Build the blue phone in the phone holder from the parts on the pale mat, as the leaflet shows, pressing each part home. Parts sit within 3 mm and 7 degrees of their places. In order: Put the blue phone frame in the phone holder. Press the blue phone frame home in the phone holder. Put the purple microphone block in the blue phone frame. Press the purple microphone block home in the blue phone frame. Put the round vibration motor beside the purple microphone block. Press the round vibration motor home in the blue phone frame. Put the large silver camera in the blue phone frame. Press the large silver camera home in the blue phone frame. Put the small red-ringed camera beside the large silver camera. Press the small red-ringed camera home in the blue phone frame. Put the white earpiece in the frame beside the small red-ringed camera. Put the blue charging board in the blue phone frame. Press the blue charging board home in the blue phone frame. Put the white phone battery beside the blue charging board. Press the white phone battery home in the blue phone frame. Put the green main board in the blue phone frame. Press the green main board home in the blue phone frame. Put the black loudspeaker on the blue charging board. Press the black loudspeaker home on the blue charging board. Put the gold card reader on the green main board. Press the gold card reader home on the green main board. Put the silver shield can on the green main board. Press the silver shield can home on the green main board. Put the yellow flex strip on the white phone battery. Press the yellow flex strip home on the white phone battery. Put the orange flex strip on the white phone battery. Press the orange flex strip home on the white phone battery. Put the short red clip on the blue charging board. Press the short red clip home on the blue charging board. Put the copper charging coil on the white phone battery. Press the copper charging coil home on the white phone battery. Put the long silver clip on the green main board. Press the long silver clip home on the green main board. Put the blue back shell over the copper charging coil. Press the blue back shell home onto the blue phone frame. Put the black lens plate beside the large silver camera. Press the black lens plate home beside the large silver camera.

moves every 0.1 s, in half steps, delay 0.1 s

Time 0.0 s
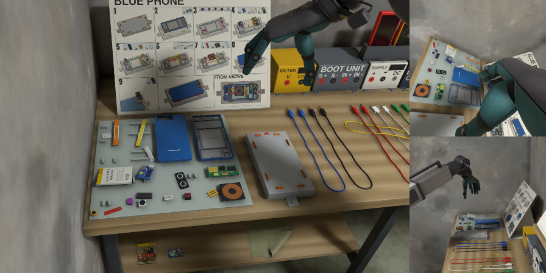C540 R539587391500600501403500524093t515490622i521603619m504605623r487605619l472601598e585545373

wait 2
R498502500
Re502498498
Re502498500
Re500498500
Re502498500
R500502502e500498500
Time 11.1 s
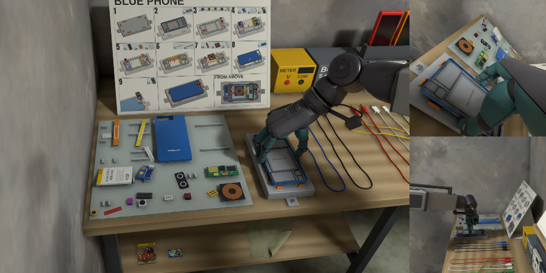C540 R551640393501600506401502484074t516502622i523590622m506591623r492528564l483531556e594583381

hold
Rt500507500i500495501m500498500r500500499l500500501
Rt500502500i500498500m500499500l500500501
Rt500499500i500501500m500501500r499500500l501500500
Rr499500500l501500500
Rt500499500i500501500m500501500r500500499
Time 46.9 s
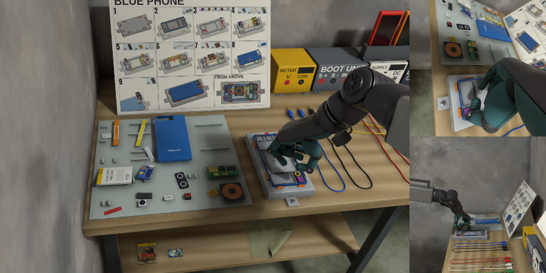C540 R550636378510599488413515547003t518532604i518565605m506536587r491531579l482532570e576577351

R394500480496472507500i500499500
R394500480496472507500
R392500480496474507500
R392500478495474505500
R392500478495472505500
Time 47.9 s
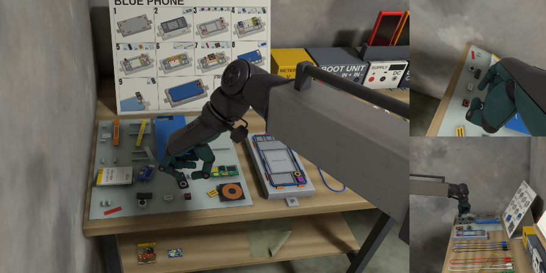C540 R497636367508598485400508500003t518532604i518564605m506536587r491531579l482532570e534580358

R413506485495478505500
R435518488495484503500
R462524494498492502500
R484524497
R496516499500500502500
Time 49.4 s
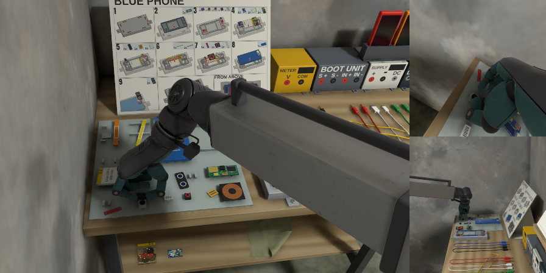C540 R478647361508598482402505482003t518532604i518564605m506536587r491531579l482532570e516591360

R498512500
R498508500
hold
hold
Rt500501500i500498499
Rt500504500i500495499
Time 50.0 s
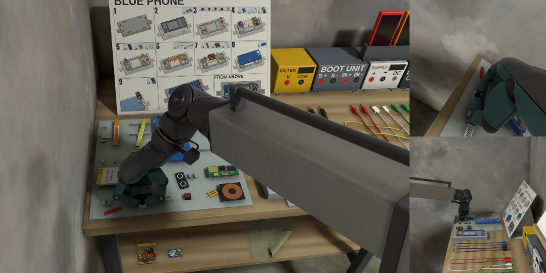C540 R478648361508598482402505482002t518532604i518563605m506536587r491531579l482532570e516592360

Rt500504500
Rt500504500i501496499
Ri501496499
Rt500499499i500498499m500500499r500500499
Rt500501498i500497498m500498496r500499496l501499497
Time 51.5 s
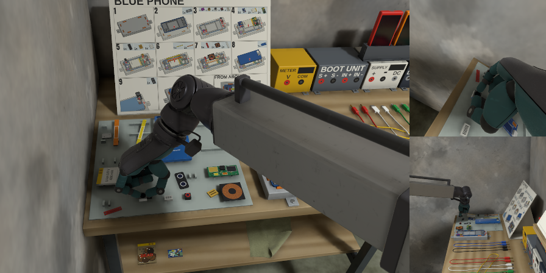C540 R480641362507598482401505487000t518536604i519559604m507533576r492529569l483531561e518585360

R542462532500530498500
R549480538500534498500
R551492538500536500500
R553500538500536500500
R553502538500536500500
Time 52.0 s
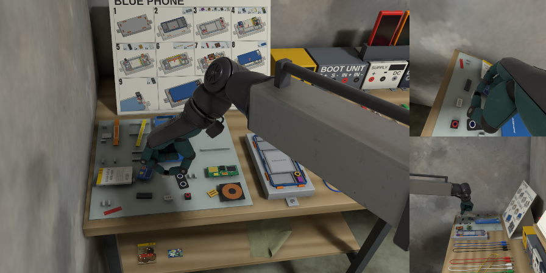C540 R493635372501598480402505517000t518536604i519559604m507533576r492529569l483531561e533581360

R551500538500536500500
R551500538500536498500
R553500538500536498500
R551502538500536500500
R551500538500538500500
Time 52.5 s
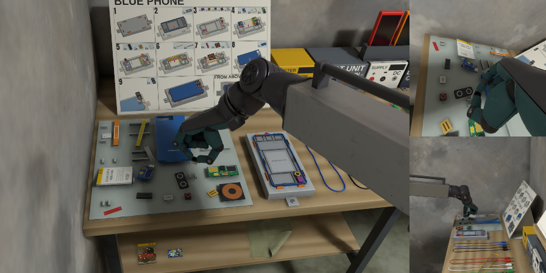C540 R507635382495598480413505548000t518536604i519559604m507533576r492529569l483531561e547580361

R551500538500538498500
R551500538502536498500
R551502538502536498500
R551502538500536498500
R551500538500536498500
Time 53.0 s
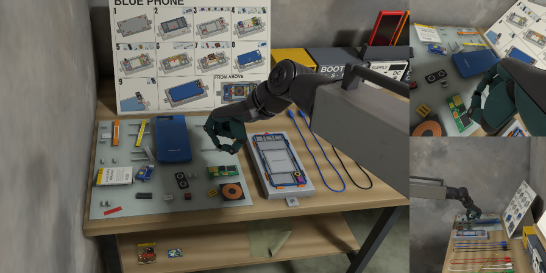C540 R520635393489598483434505575000t518536604i519559604m507533576r492529569l483531561e557580361

R551500538500536498500
R551500538500536498500
R551500536500536498500
R551500536500536498500
R551500538502536498500
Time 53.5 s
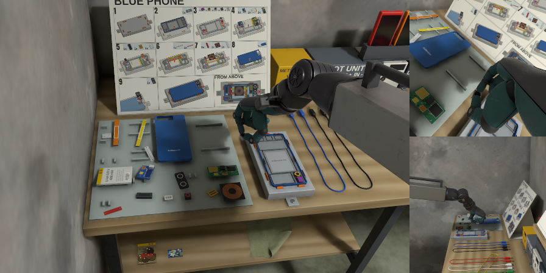C540 R534635403484598487462506592000t518536604i519559604m507533576r492529569l483531561e565580363

R546502535502534498500
R537506529500528498500
R526510520500520498500
R512514509500512498500
R502514502
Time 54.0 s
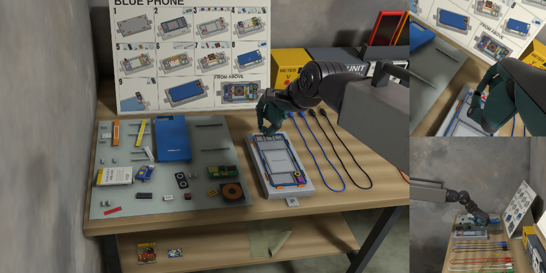C540 R543637410482598492483505598000t518536604i519559604m507533576r492529569l483531561e569582365

R498510500
hold
hold
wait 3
R496498499
hold
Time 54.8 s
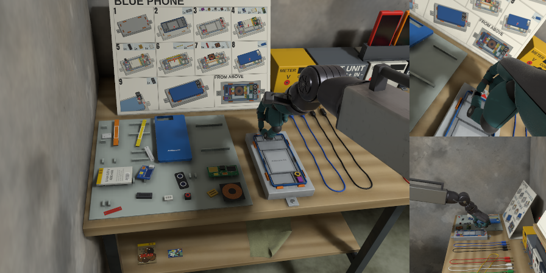C540 R543638410482598492484505599000t518536604i519559604m507533576r492529569l483531561e568583365

hold
hold
R496506499502500502500
R496512499
R498514500501502504500
R498514502
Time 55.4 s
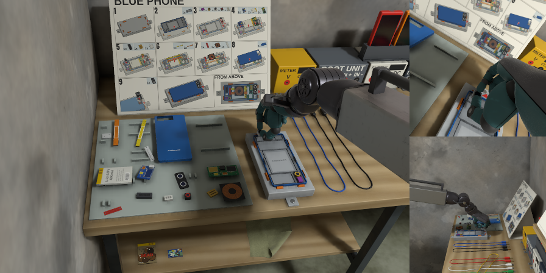C540 R543640410480598493484504599000t518536604i519559604m507533576r492529569l483531561e569585364

R498512500
R496510499
R498506500
R498504500
R498502500
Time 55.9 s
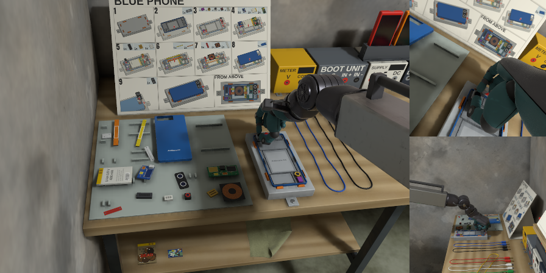C540 R543643410480598493484504599000t518536604i519559604m507533576r492529569l483531561e569587364

Ri500497499r500500498
Rt500501500i500499500r500500499
Rt500499500i500501500r500500501
Rr500500501
Rt500499500
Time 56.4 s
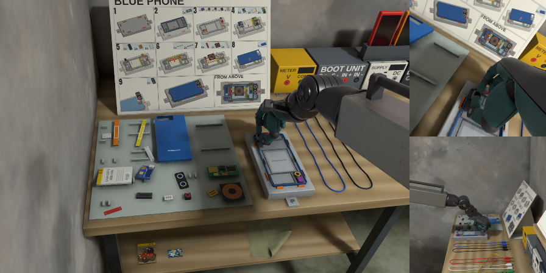C540 R543643410480598493484504599000t518535604i519560604m507533576r492529570l483531561e569587364

Rt500498500i500503501m500501503r500500502l500500502
Ri499503501m500500505r500501503
Rm500502508r499502505l500500502
Rm500503507r499502505l500500502
Rm500501503r500501504l500502507
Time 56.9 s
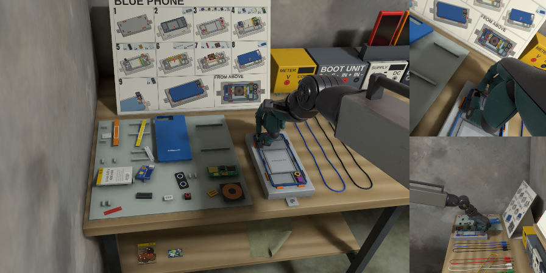C540 R543643410480598493484504599001t518533604i518563605m507535584r491531575l483531563e569587364

Rm500501503r500500503
Rm500501502r500500502l500501505
hold
hold
R498494500
R498488498
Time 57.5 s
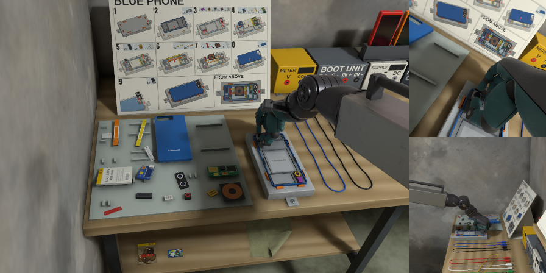C540 R543643410480598493484504599001t518533604i518563605m507536587r491531579l482532570e569587364

R499490494496500489500
R500496490490498479500
R502498490487498475500
R504500491487498475500
R499504494492498482500
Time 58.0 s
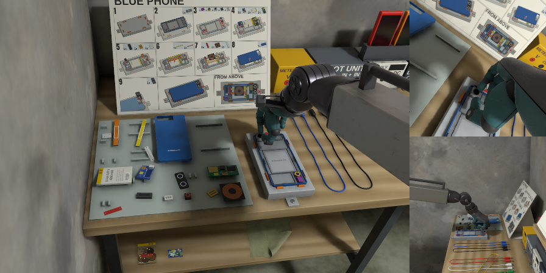C540 R544641408496599485485514598001t518533604i518563605m507536587r491531579l482532570e563582366

R498508498
R498510500
R498514498
R498516498500500500500
R498516498
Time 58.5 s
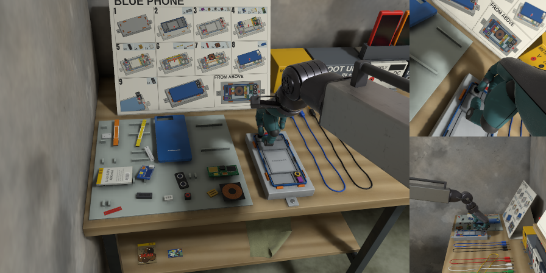C540 R544642408499599484485515598000t518533604i519561602m507536587r491531579l482532570e562583367

Ri499502503
Ri499503504
Ri499504505
hold
Ri498505506
Ri498506506
R499510496i498506507
R499502496i498507507
R495492493
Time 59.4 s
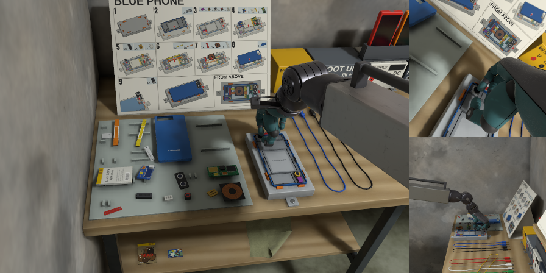C540 R544642408498599485485515598000t518533604i519561604m507536587r491531579l482532570e562583367

R487478485500500500500i498507505
R473468475502500502500
R456472457501500504500i501499498
R441484444503500507500i501496496
R432494436505500507500i501496496
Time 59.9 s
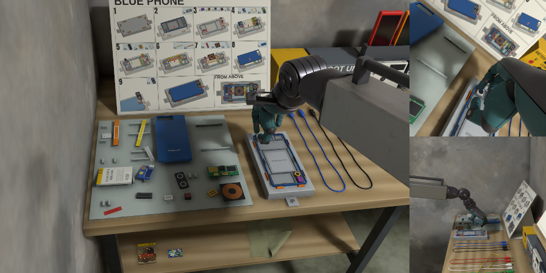C540 R539637403497599485485514598004t518533604i517567609m507536587r491531579l482532570e558578361

R431498433504500509500
R431500433502500509500
R431502433502500509500
R431502433502500509500i500499500
R431500433502500509500
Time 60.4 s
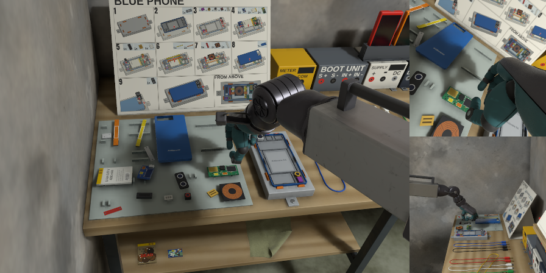C540 R520636384489599489484509598002t518533604i518563605m507536587r491531579l482532570e545579340

R432500436505498507500
R436504439503498507500
R449512452503500507500
R464522467
R481526484499500504500
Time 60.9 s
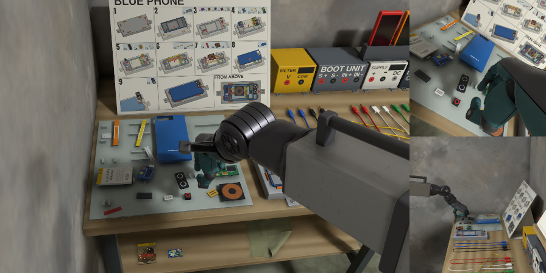C540 R504637368483598492483505598001t518533604i518563605m507536587r491531579l482532570e536582327

R493522494500500502500
R498512500
hold
hold
hold
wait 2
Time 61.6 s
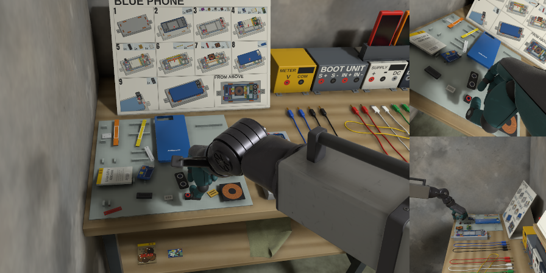C540 R503641367482598492483505598001t518533604i518563605m507536587r491531579l482532570e535585326

R500502500
hold
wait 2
R496510501
R492520500
R488524497500502500500
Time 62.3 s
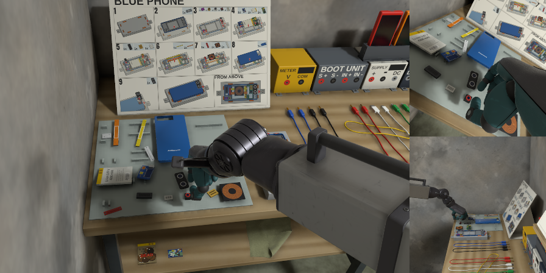C540 R502643367482598492483505598001t518533604i518563605m507536587r491531579l482532570e535587326

R490524498
R494520499
R496516499
R498512500
R498508500
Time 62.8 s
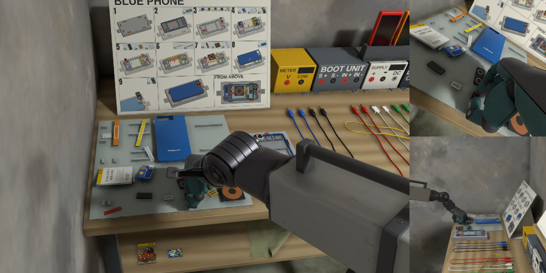C540 R501648367482598492484505599001t518533604i518563605m507536587r491531579l482532570e534590326

hold
hold
Rt499501500i500498499
Rt500504500i501495499
Rt500504500
Rt500504500i501495499
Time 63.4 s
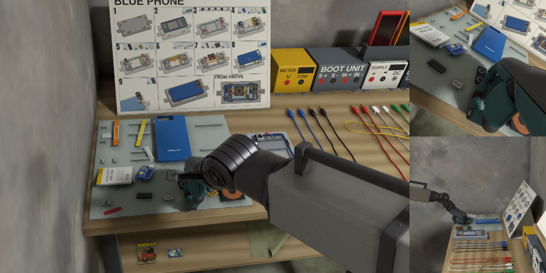C540 R501649367482598492484505599000t518535604i519559604m507536587r491531579l482532570e533591326

Rt500499499i500499499
Rt500501498i500498498m500499498r500500497l500500499
Ri500498498m500498496r500499496l501499497
Rt500503499i500497499m500498496r500499496l501499496
Rm500498496r500499496l501499496
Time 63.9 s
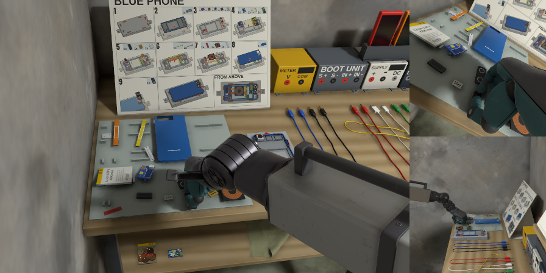C540 R501649367482598492484505599000t518536604i519558603m507535584r491531576l483531568e533591326

Rm500498496r500499496l501500497
Rm500499496r500499496l501500497
R500500502m500499496r500499496
R500492502
R502478502i501496498m500500497r500500496l500500499
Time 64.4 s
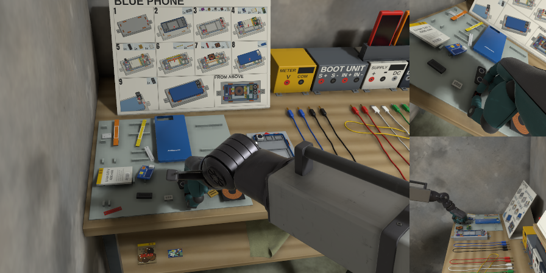C540 R501648367482598492484505599000t518536604i519558604m507533578r492529571l483531562e534590326

R510458510
R523446524
R546450543
R565464559
R573480569
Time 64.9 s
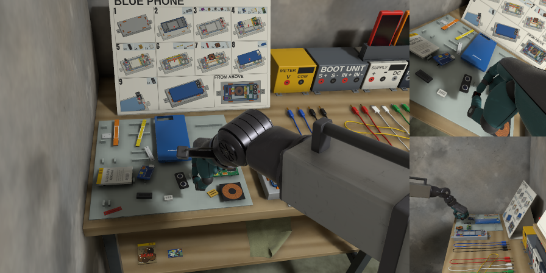C540 R508637374482598492484505599000t518536605i519557604m507533576r492529569l483531561e541581333

R576492572
R578498573
R578500573
R576500572
R576500572500498500500
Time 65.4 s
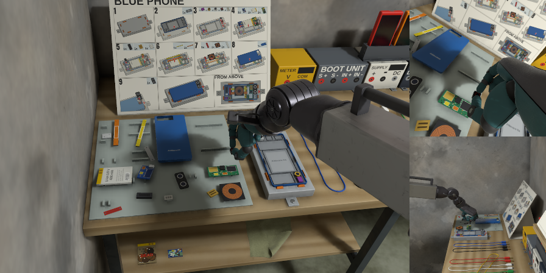C540 R527635391482598492484505599000t518536605i519557604m507533576r492529569l483531561e555580347

R577500570
R573502567
R558506554
R541510538
R520514519
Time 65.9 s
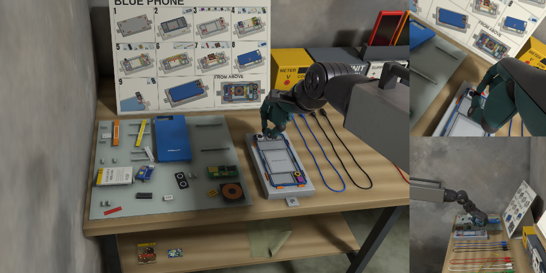C540 R547636410481598491483506598000t518536605i519557604m507533576r492529569l483531561e573581365

R505514507
R498508500
hold
hold
hold
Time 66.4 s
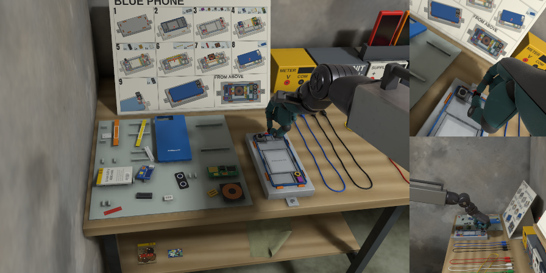C540 R549638411482598491483506598000t518536605i519557604m507533576r492529569l483531561e573583366

hold
hold
R496500499
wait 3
R498504500502502502500
R500510500501506504500
